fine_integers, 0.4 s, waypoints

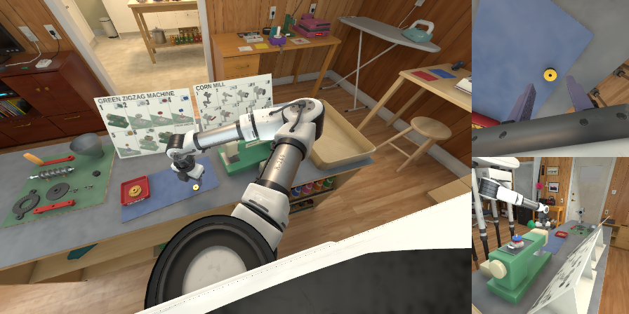R 597 60 75, 0 0 -100, -62 -79 0, 51. Base. Camera 241 -21 671, 57 -17 -80, -29 -96 0
59692,5983,7478,-29652,10287,-11,5105,0,0,0

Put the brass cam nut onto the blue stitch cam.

59629,6175,5571,-29631,10221,51,5105,1,2,1
